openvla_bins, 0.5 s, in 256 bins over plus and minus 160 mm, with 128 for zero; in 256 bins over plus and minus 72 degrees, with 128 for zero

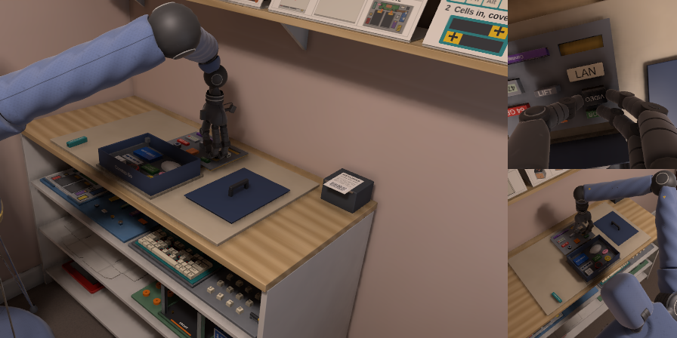R -142 -64 1658, -8 88 47, 55 43 -72, 29, tips 0 -26 176, 15 32 178, -15 19 176. Base. Camera 782, 7 -88 -47

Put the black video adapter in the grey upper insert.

127 132 131 128 129 128 21 128 129 128 128 127 128 128 127 128 128 128 128
